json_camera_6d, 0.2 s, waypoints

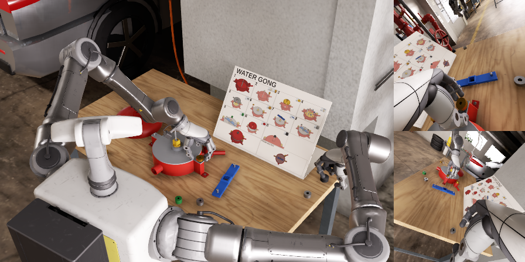R 417 160 1547, 3 78 62, -58 -49 65, 24, tips 15 23 122, 17 78 124, 7 47 80, -11 44 72. L 8 94 1804, 3 79 62, -100 2 1, 36, tips 14 -25 134, 25 -77 135, 6 -77 135, -11 -44 71. Base. Camera 1273, -3 -78 -62
{"right": {"position": [0.417, 0.160, 1.547], "rotation": [-0.814, 0.379, -0.439, -0.580, -0.493, 0.649], "gripper": 0.024, "thumb": [0.015, 0.023, 0.122], "index": [0.017, 0.078, 0.124], "middle": [0.007, 0.047, 0.080], "ring": [-0.011, 0.044, 0.072]}, "left": {"position": [0.008, 0.094, 1.804], "rotation": [0.006, 0.615, -0.788, -1.000, 0.025, 0.012], "gripper": 0.036, "thumb": [0.014, -0.025, 0.134], "index": [0.025, -0.077, 0.135], "middle": [0.006, -0.077, 0.135], "ring": [-0.011, -0.044, 0.071]}, "base": [0.000, 0.000, 0.000]}

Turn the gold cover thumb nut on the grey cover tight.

{"right": {"position": [0.418, 0.160, 1.547], "rotation": [-0.814, 0.379, -0.439, -0.579, -0.494, 0.648], "gripper": 0.024, "thumb": [0.014, 0.022, 0.122], "index": [0.017, 0.078, 0.124], "middle": [0.007, 0.047, 0.080], "ring": [-0.011, 0.044, 0.072]}, "left": {"position": [0.010, 0.094, 1.802], "rotation": [0.462, 0.536, -0.707, -0.886, 0.311, -0.343], "gripper": 0.036, "thumb": [0.014, -0.024, 0.134], "index": [0.026, -0.077, 0.135], "middle": [0.007, -0.077, 0.135], "ring": [-0.011, -0.044, 0.071]}, "base": [0.000, 0.000, 0.001]}
